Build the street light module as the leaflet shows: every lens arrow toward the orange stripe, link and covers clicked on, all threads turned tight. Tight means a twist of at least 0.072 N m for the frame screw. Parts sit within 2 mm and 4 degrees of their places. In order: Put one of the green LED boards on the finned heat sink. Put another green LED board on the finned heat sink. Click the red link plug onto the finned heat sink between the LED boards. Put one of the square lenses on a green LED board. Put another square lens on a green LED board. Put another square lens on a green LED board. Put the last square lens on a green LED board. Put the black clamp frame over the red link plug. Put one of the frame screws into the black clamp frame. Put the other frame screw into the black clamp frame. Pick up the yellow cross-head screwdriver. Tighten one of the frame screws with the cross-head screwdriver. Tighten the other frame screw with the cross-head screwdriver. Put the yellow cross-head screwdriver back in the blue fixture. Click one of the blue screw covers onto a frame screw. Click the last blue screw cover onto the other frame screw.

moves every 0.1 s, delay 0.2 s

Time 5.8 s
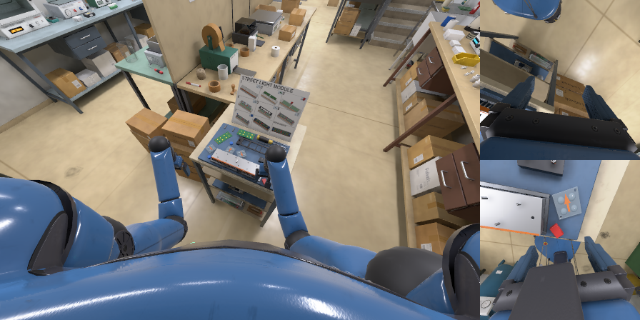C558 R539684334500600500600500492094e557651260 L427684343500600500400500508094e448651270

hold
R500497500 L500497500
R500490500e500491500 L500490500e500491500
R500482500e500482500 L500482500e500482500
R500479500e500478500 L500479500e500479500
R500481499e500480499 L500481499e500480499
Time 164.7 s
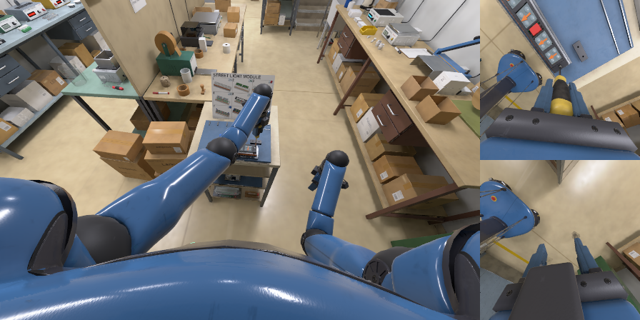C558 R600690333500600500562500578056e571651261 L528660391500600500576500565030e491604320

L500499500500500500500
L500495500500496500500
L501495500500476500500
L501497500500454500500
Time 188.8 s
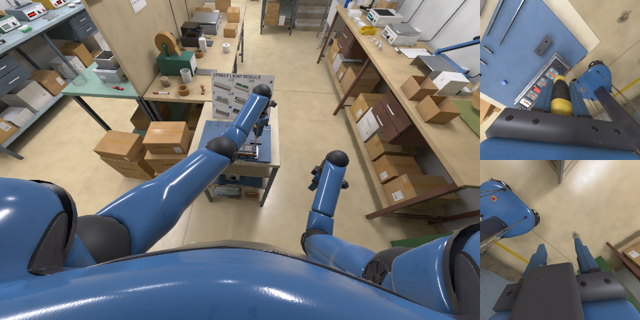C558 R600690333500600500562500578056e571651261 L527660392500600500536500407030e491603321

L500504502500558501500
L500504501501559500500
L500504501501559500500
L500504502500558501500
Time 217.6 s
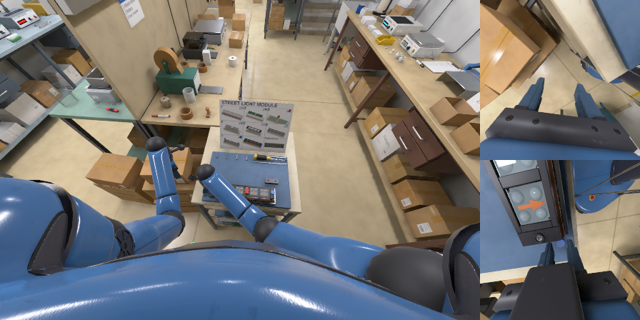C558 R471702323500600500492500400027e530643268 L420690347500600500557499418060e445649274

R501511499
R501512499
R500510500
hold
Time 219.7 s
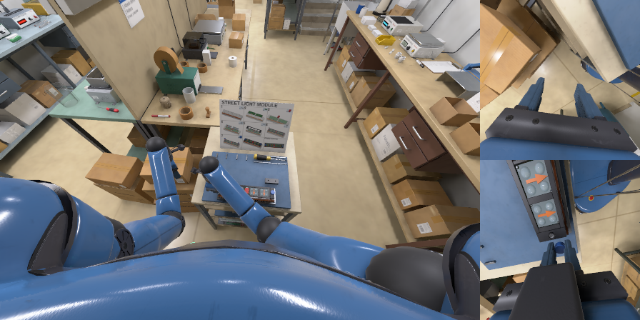C558 R477690325500600500487500401020e532643269 L420690347500600500557499418060e445649274

R508499503500502499500
R506500503
R504500502500501500500
hold
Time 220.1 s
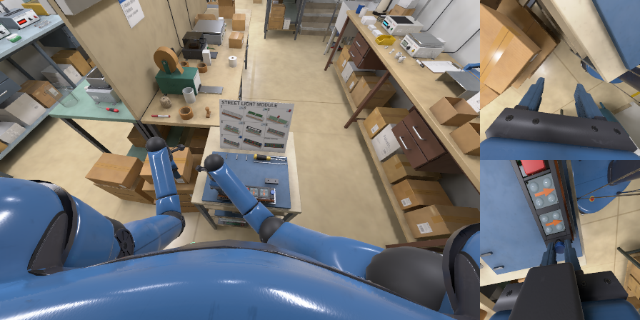C558 R481690327500600500484500401020e534644269 L420690347500600500557499418060e445649274

hold
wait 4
R500500500
R500501500
R500504500
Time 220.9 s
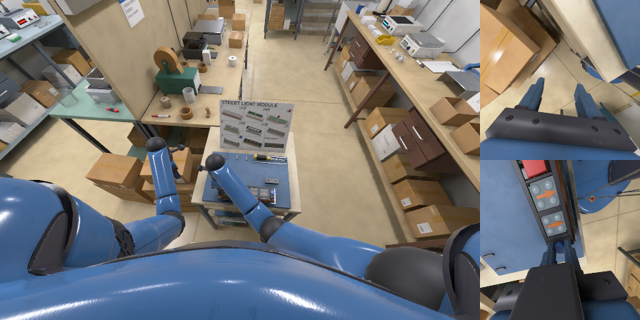C558 R482690327500600500483500401020e535644269 L420690347500600500557499418060e445649274

R500506500
R500508500
R500508500
R500507500
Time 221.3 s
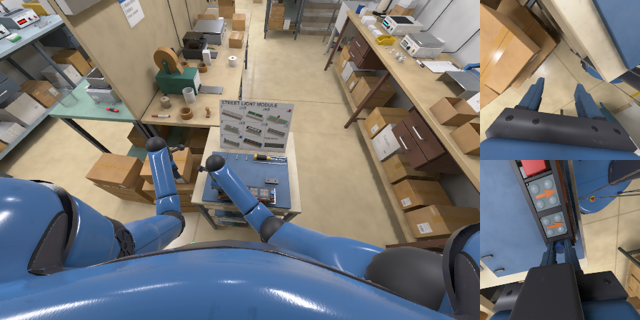C558 R482692327500600500483500401020e535644269 L420690347500600500557499418060e445649274

R500509500
R500509500500500500500
hold
hold
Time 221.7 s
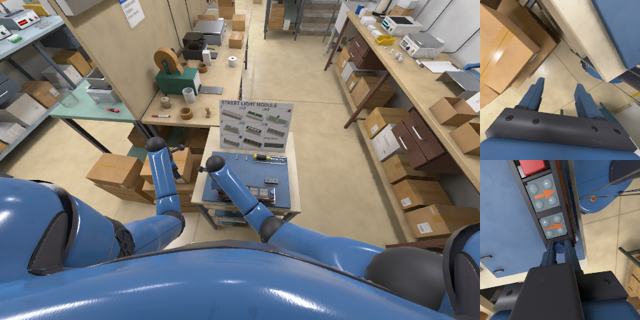C558 R482693328500600500483500401020e534644270 L420690348500600500557500418060e445649275

R500506500
R500503500
R500500500
R500498500
hold
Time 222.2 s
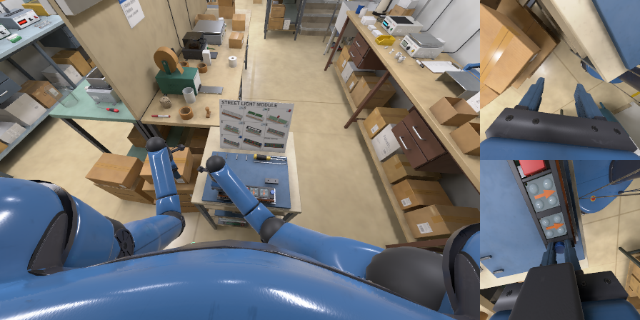C558 R482693327500600500483500401020e535645269 L420690347500600500557500418060e445649274

hold
hold
R500498501500500500511
hold
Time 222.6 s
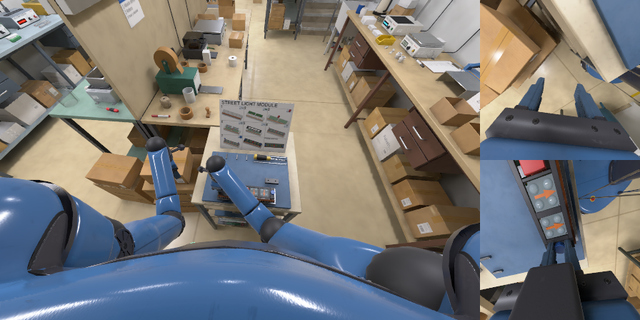C558 R482693327500600500483500401020e535645268 L420690347500600500557499418060e445649274

hold
hold
hold
R500499499
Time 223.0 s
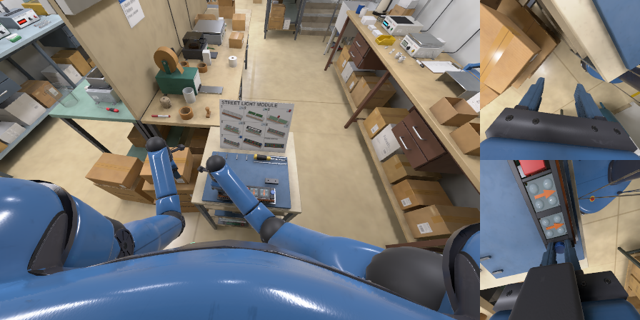C558 R482693327500600499483499401023e535645269 L420690347500600500557499418060e445649274

hold
hold
hold
R502494500500501500500
R507489499500502500500
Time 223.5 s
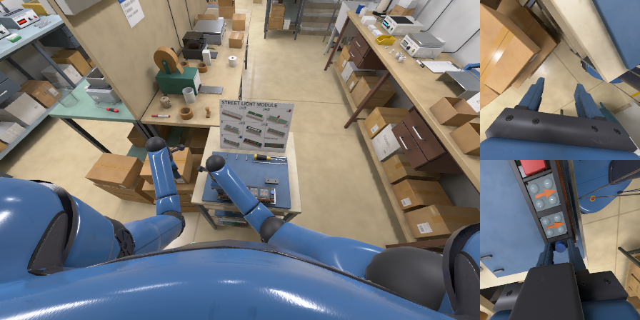C558 R482693327500600500483500401031e535644269 L420690347500600500557499418060e445649274

R520491498500505500500
R534497496500510500540
R550500495500515500540
R562500494500517500540
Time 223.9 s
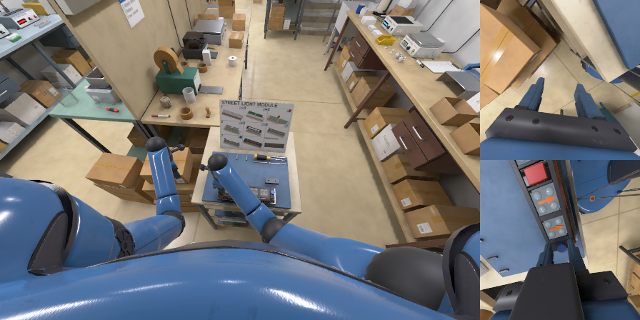C558 R486689327500600500479500402031e538646267 L420691347500600500557499418060e446649274

R567500493500519499540
R567500493500520499540
R567501494500519499537
R567501494500519499500
